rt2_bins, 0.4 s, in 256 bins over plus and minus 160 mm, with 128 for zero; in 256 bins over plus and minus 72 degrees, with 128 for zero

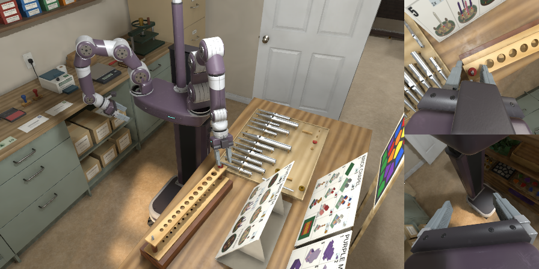R 147 -261 150, -56 48 -68, 65 76 0, 94. L 249 419 187, 23 27 -93, 76 -65 0, 44. Base. Camera 1147 818 1147, -67 -38 -63, -49 87 0

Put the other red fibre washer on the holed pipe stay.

0 128 128 128 128 128 128 0 112 192 158 134 122 147 135 128 128 128
